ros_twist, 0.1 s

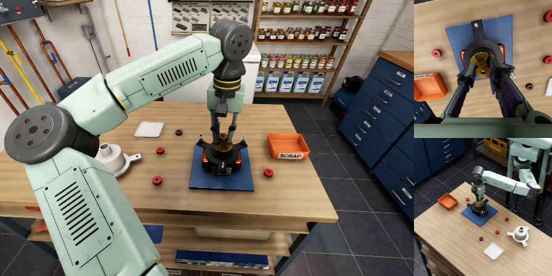R 632 -147 135, 0 0 -100, 41 91 0, 26. Base. Camera 239 -17 475, 75 -16 -65, -21 -98 0

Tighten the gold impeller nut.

twist: {linear: {x: 0.000, y: 0.000, z: 0.000}, angular: {x: 0.00, y: 0.00, z: 0.00}}
gripper: {position: 0.017}
cmd_vel: {linear: {x: 0.000, y: 0.000}, angular: {z: 0.00}}
